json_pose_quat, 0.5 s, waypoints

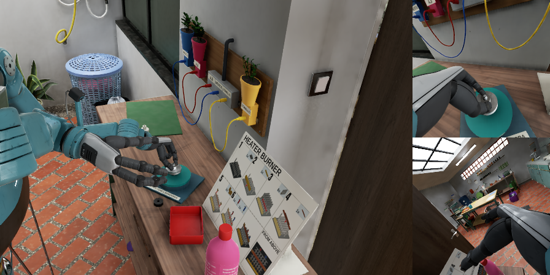R 508 -107 449, 92 30 -25, 31 -95 -3, 96, tips 15 -12 123, 21 106 124, 4 106 125. L 540 347 88, 45 -22 -87, -43 -90 0, 10, tips 15 -27 123, 16 -59 125, 7 -44 72. Base. Camera 559 -697 877, 7 84 -54, 100 -6 5
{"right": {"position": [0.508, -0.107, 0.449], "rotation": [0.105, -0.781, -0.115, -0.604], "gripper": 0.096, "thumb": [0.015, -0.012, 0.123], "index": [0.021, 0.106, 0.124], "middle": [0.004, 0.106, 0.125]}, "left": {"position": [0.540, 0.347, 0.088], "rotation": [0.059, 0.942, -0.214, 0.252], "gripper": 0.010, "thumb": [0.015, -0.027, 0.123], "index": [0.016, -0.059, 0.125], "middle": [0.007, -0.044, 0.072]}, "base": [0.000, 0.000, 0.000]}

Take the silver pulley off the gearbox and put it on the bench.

{"left": {"position": [0.539, 0.346, 0.108], "rotation": [0.060, 0.942, -0.214, 0.252], "gripper": 0.000, "thumb": [0.016, -0.041, 0.120], "index": [0.019, -0.043, 0.119], "middle": [0.007, -0.044, 0.067]}}
